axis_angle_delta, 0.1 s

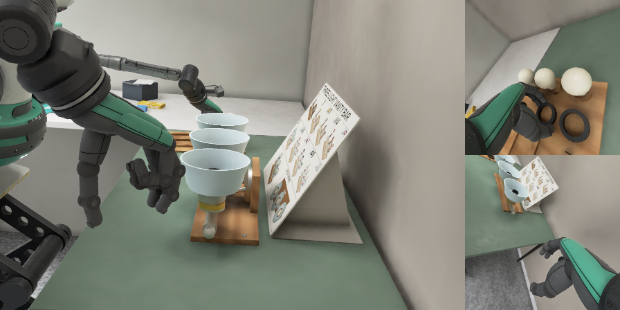R 424 -441 232, 1 -1 -100, 74 67 0, 62, tips 14 8 124, 23 85 125, 6 85 126, -10 40 66, -22 39 60. L 462 606 24, -1 0 -100, -56 -83 0, 46, tips 15 -14 124, 24 -75 125, 6 -76 125, -10 -40 66, -21 -39 59. Base. Camera 534 -945 457, 0 95 -30, 100 2 6

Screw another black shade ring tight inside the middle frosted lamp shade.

right position: 0.0 0.0 0.0; gripper: 6.2; thumb: 0.0 0.0 0.0; index: 0.0 0.0 0.0; middle: 0.0 0.0 0.0; ring: 0.0 0.0 -0.1; little: 0.1 0.0 0.0
left position: 0.0 0.0 -0.1; gripper: 2.8; thumb: 0.2 -2.3 -0.4; index: -0.1 1.1 -0.2; middle: 0.0 1.0 -0.2; ring: 0.0 0.0 -0.3; little: 0.0 0.0 -0.3
base: 0.0 0.0 0.0
